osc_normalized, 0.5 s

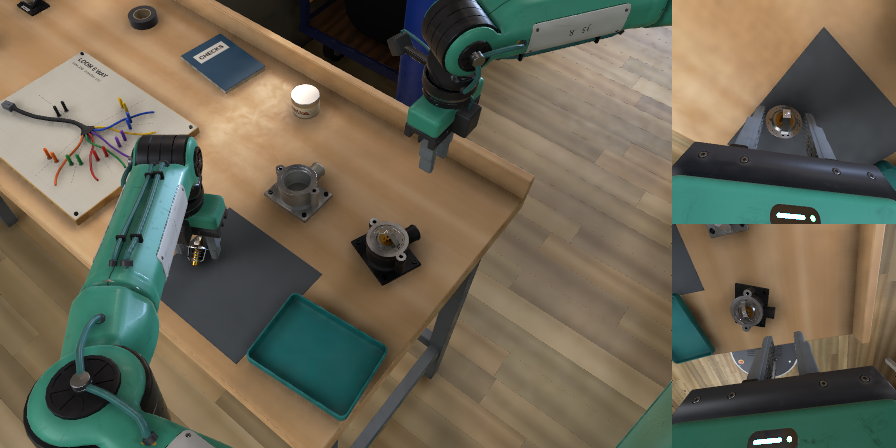R 544 -173 182, 0 1 -100, 17 -99 -1, 26. L 742 136 23, 0 0 -100, -78 -63 0, 48. Camera 212 307 823, 43 -38 -82, -66 -75 0

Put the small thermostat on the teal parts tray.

[0.000, 0.000, 0.000, 0.000, 0.000, 0.000, 0.54, 0.002, -0.003, -0.001, 0.001, 0.004, 0.000, 0.40]
